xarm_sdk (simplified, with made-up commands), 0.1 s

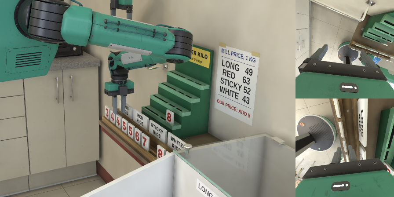R 465 -31 94, -1 0 -100, 99 -17 -1, 24. L 636 202 400, 0 0 -100, 0 -100 0, 110. Base. Camera -446 -1345 675, 60 74 -31, 78 -62 2
right.set_servo_cartesian([465.0, -30.5, 94.4, -179.6, 0.1, 80.2])
right.set_gripper_position(186)
left.set_servo_cartesian([635.6, 202.4, 399.7, 180.0, 0.1, 0.1])
left.set_gripper_position(850)
base.move(0.0, 0.0, 0.0)

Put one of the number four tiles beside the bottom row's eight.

right.set_servo_cartesian([464.1, -29.9, 87.6, -179.5, 0.1, 80.3])
left.set_servo_cartesian([635.6, 202.5, 399.7, 180.0, 0.1, 0.1])
base.move(0.1, 0.1, 0.0)
